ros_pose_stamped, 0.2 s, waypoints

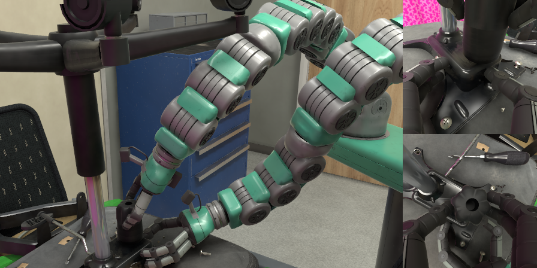R 817 -62 837, 40 -32 -86, -44 -89 13, 44, tips 0 -31 145, 12 30 147, -12 29 147. L 793 -46 763, 95 -14 -29, -14 -99 0, 52, tips 0 29 145, 12 -37 146, -12 -45 146. Camera 1036 697 1281, -42 -85 -33, -90 44 1
right_pose: {position: {x: 0.8174, y: -0.0623, z: 0.8368}, orientation: {x: 0.943, y: -0.203, z: 0.237, w: 0.120}}
right_gripper: {position: 0.0437}
right_thumb: {thumb_x: 0.0000, thumb_y: -0.0310, thumb_z: 0.1447}
right_index: {index_x: 0.0115, index_y: 0.0304, index_z: 0.1471}
right_middle: {middle_x: -0.0115, middle_y: 0.0291, middle_z: 0.1465}
left_pose: {position: {x: 0.7931, y: -0.0456, z: 0.7626}, orientation: {x: 0.801, y: -0.056, z: 0.594, w: 0.043}}
left_gripper: {position: 0.0525}
left_thumb: {thumb_x: 0.0000, thumb_y: 0.0286, thumb_z: 0.1446}
left_index: {index_x: 0.0115, index_y: -0.0367, index_z: 0.1462}
left_middle: {middle_x: -0.0115, middle_y: -0.0452, middle_z: 0.1464}

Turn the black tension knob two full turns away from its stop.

right_pose: {position: {x: 0.8179, y: -0.0627, z: 0.8375}, orientation: {x: 0.956, y: -0.122, z: 0.246, w: 0.100}}
right_gripper: {position: 0.0480}
right_thumb: {thumb_x: 0.0000, thumb_y: -0.0341, thumb_z: 0.1448}
right_index: {index_x: 0.0115, index_y: 0.0344, index_z: 0.1471}
right_middle: {middle_x: -0.0115, middle_y: 0.0335, middle_z: 0.1465}
left_pose: {position: {x: 0.7944, y: -0.0475, z: 0.7636}, orientation: {x: 0.801, y: -0.058, z: 0.594, w: 0.045}}
left_gripper: {position: 0.0378}
left_thumb: {thumb_x: 0.0000, thumb_y: 0.0263, thumb_z: 0.1438}
left_index: {index_x: 0.0115, index_y: -0.0312, index_z: 0.1463}
left_middle: {middle_x: -0.0115, middle_y: -0.0386, middle_z: 0.1464}
